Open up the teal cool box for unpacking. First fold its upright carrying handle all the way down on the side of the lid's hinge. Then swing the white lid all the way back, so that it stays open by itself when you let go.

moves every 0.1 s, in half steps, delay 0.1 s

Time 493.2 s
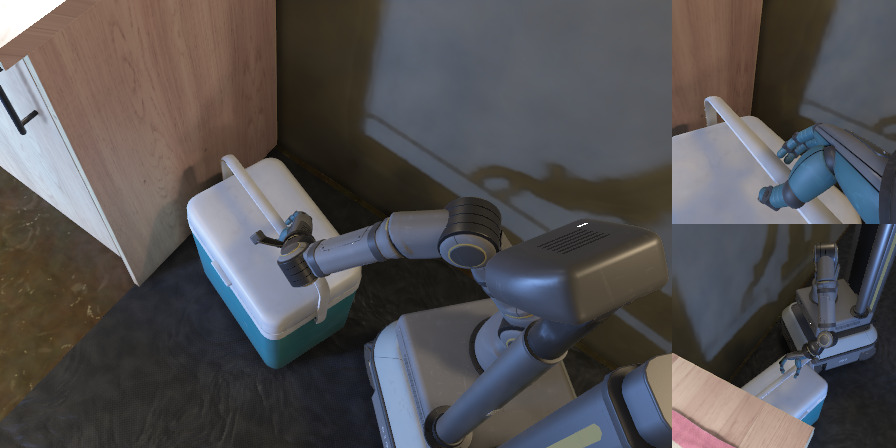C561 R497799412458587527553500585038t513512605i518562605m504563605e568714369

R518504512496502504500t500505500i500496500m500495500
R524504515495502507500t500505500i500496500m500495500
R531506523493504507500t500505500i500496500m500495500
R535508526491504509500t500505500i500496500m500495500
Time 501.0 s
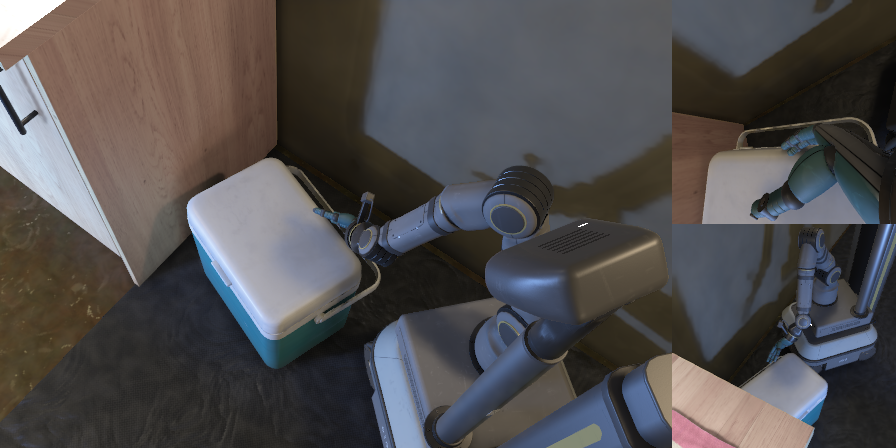C561 R517803425422528556549583527070t513498605i518581605m504581605e585708379

R426470454492528533500
R422476455492528533500
R420482453490530533500
R418486453490530533500
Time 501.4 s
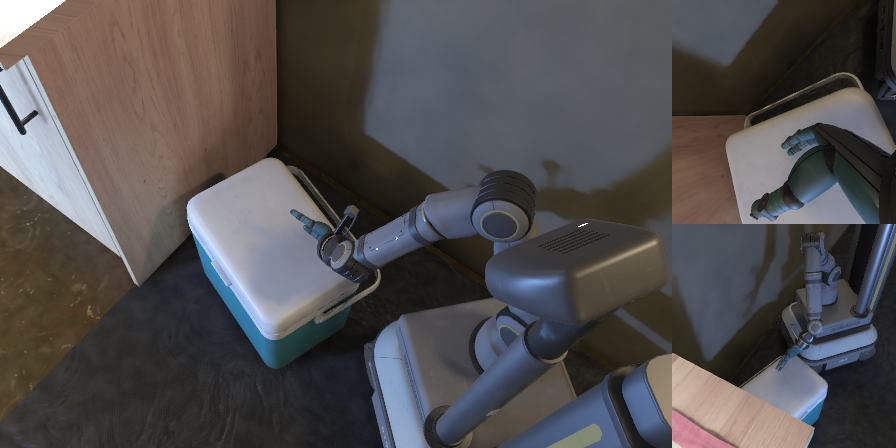C561 R503798417429516569534593515070t513498605i518581605m504581605e579710379

R418492451490530531500
R418498451490528531500
R418506453488528532500
R418510455488528532500
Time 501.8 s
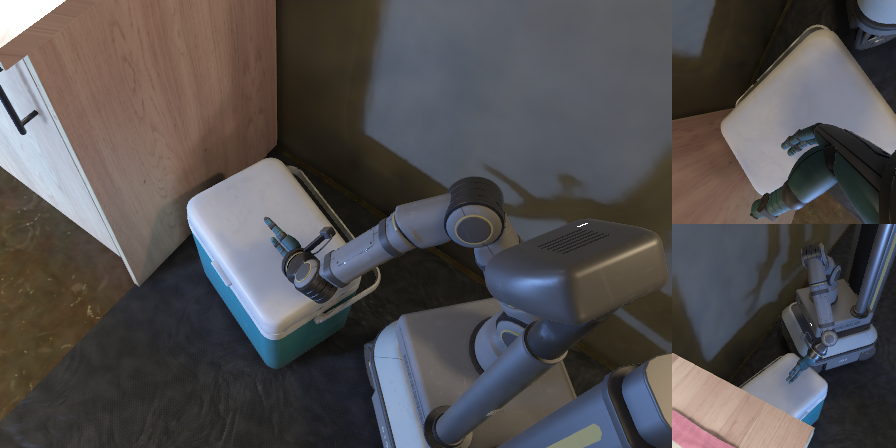C561 R488796409441508580517599503070t513498605i518581605m504581605e569718379

R420518457488530532500
R422524457487530530500
R427534460487530530500
R431542462487530530500
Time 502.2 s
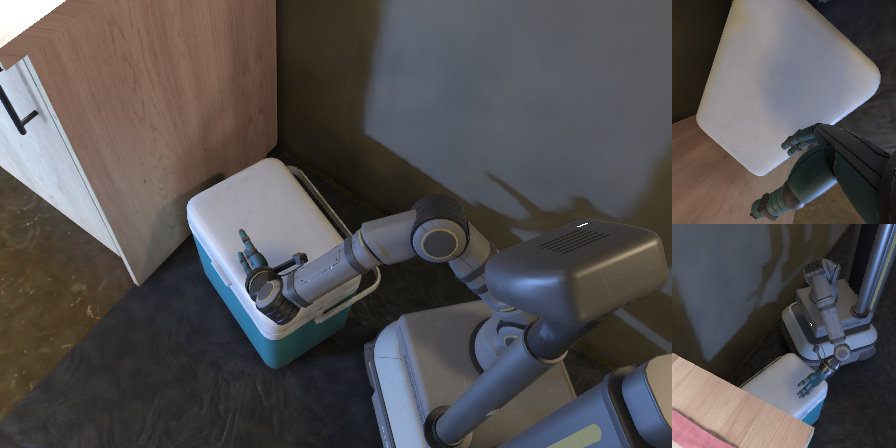C561 R474800401456505590498600494070t513498605i518581605m504581605e557730376

R440552467487530530500
R446558470485530528500
R455568475485530528500
R465572480487528526500
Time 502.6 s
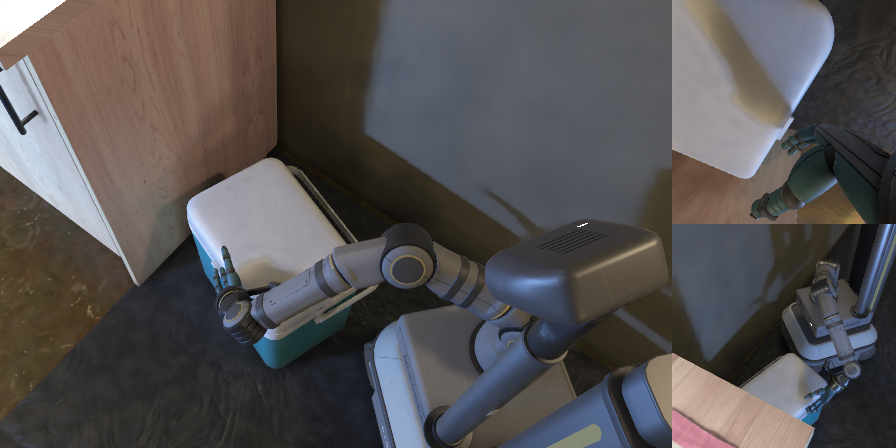C561 R464812395476507597476596487070t513498605i518581605m504581605e547745370

R478572486488526522500
R487566491490520517500
R494554497491516513500
R498540500495510511500
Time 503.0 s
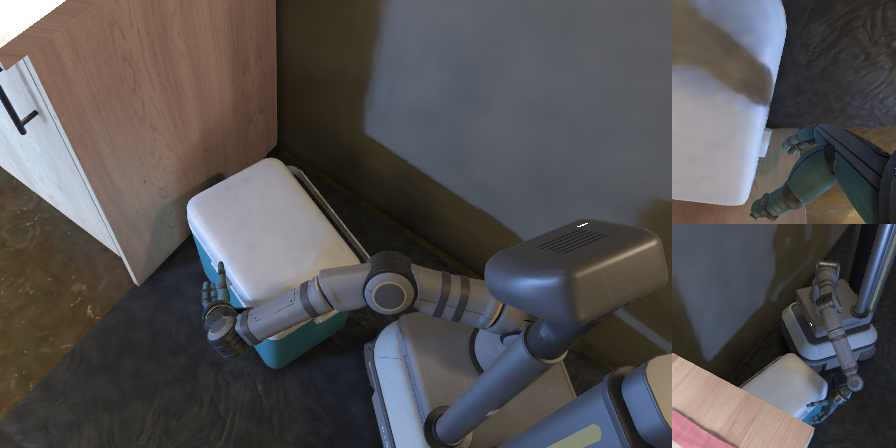C561 R462822394487510599465593486070t513498605i518581605m504581605e543758365

R500524500497506506500
hold
hold
hold
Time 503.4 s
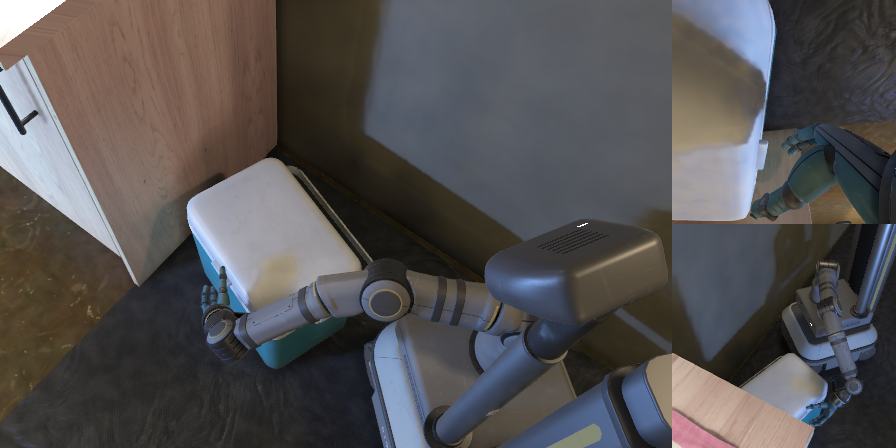C561 R462825394489511599462591485070t513498605i518581605m504581605e543760365

R509504507
R516508512
R522512518
R526512519
R526510519
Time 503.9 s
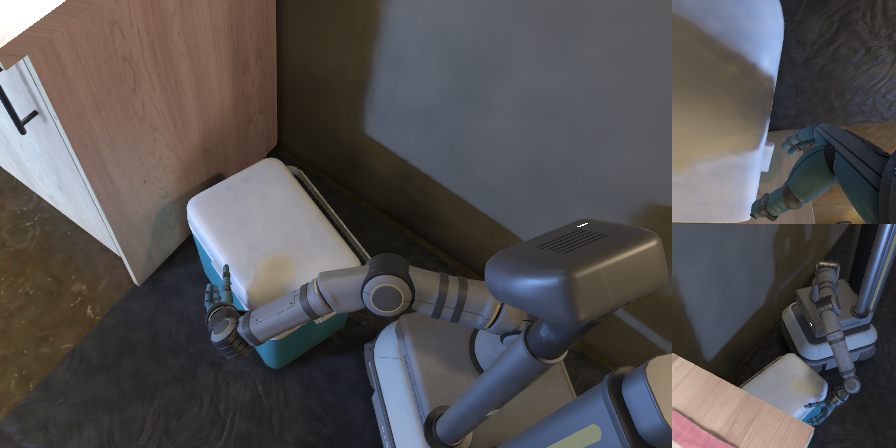C561 R465826396489511599462591485070t513498605i518581605m504581605e544757368

R524506517
R518504512
R511498509
R504494504
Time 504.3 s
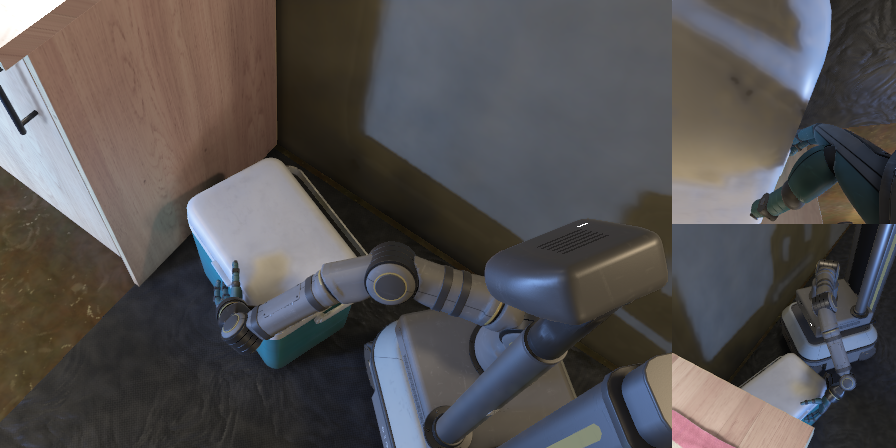C561 R469827399489511599462591485070t513498605i518581605m504581605e545754371

R502488502
R502484502498502500500
R502482502498502502500
R500480502496504502500
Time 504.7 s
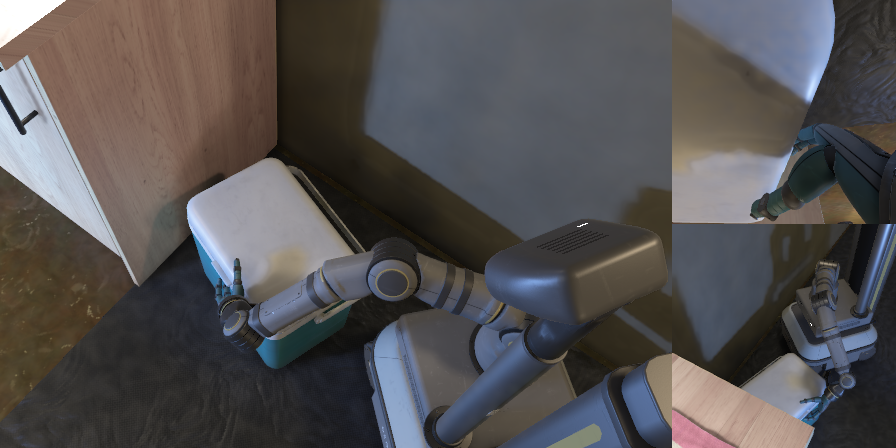C561 R469825399490512599462591485071t513498605i518582605m504582605e546752371

R500476502496504504500i500497500
R502468504496504504500m500496500
R504464504495504505500i499494501m500495500
R505468505495504505500
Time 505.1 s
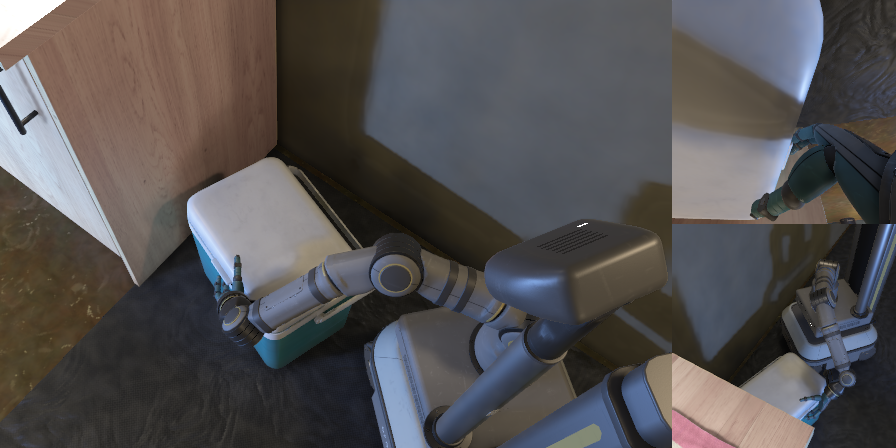C561 R469820399491514599459590484072t513498605i518582605m503583605e547748373

R505474505495504505500m500496500
R504482504
R502492502498502502500m500496501
R502498502i500498501
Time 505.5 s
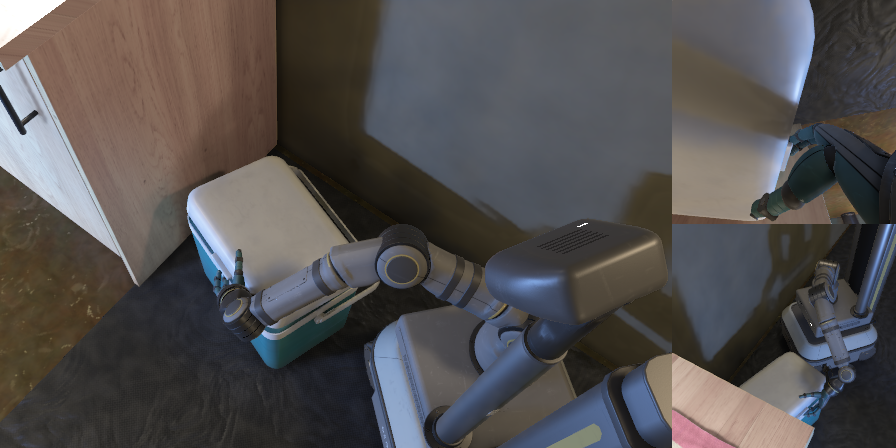C561 R470816400493517598457588482070t513498605i518580605m503581605e548745374

hold
Rm501496500
hold
R502492504498502502500i500499500
R507478507496504504500
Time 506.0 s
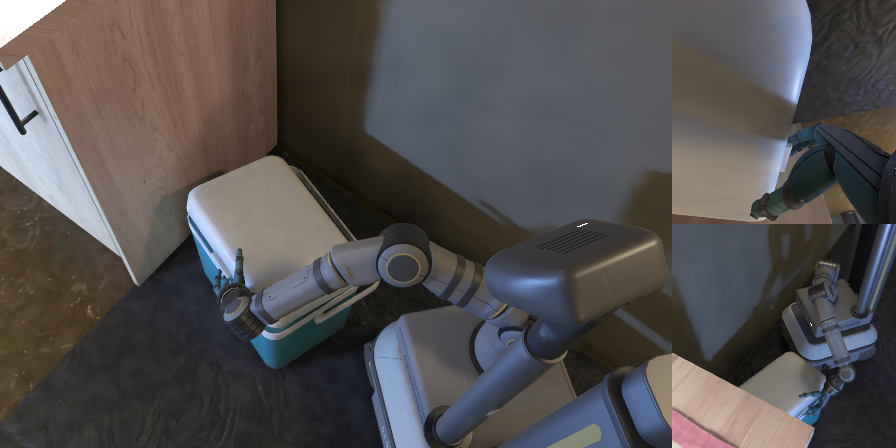C561 R470816400493517598456588482069t513498605i518579606m503580605e548745374

R513458511493506507500
R520442516489508511500m501497500
R529424525484512516500i500500499
R540412534480516518500i500500499
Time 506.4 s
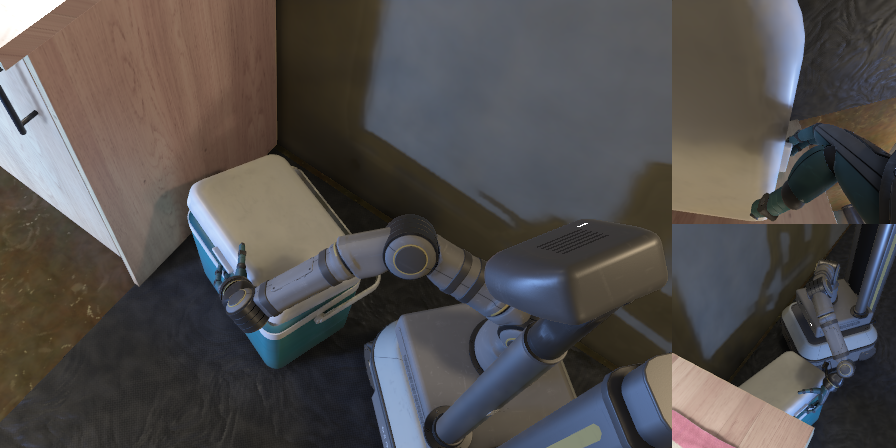C561 R472808401496522597451584479070t513498605i518580606m503581605e554736378

R551404542476518521500
R560404545476518521500i500500501
R568412550475518523500i500500501
R575420558473518523500
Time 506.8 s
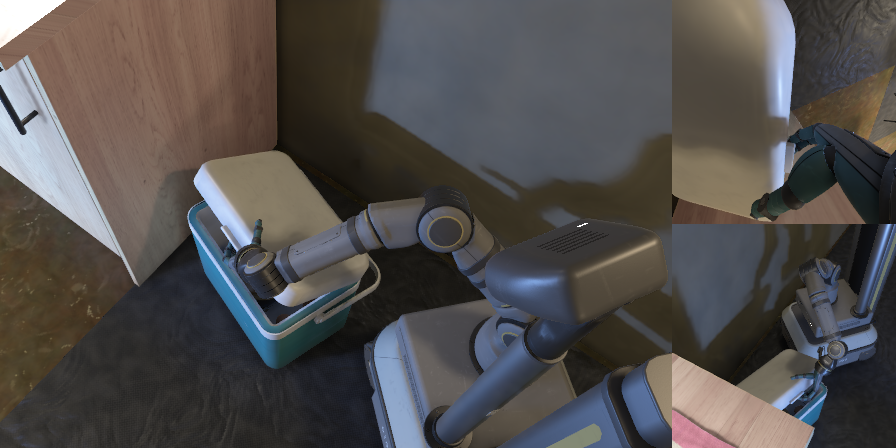C561 R482791408501535594438573473070t513498605i518581605m504580605e568721383

R584432563473518523500
R591444568472518521500
R591456568470518522500m501498501
R589464568470518522500
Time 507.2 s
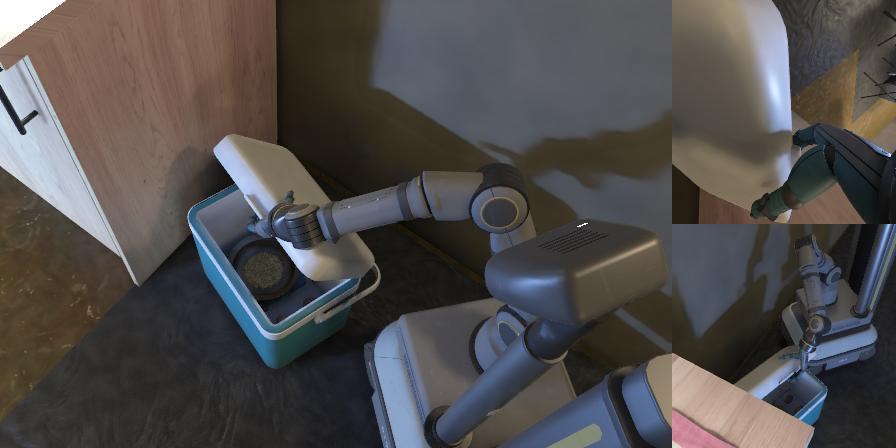C561 R498778420504553584424556468069t513498605i518580606m504579605e587709384

R586472566472518521500
R584478563472516519500m500499500
R580488559474516519500m499501500
R575494558474514517500m499502500
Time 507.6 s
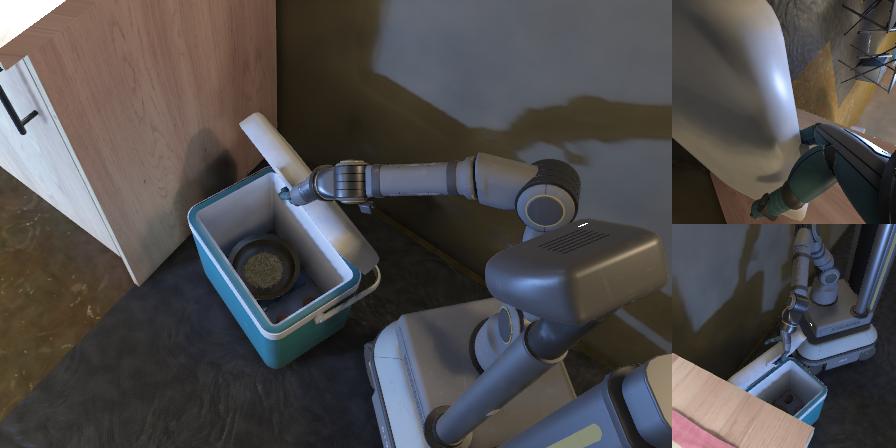C561 R514774431505568573414540468069t513498605i518580606m504578606e602705382

R571500554476514517500
R569502552476512515500
R564506549476512515500
R560508545477510513500
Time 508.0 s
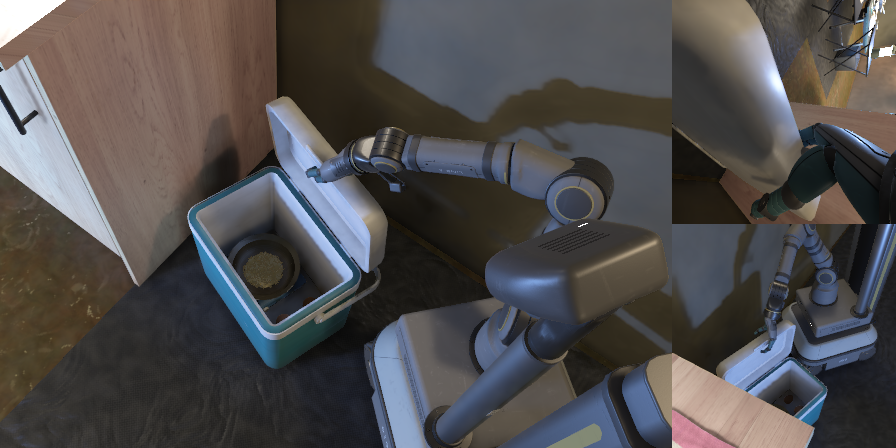C561 R526775440503579562408526470070t513497605i518580606m503580606e615708386

R551510540479510513500
R546512535483508510500t500501500e550534528
R538512528485508508500e543532527
R531510523489506507500e535530522
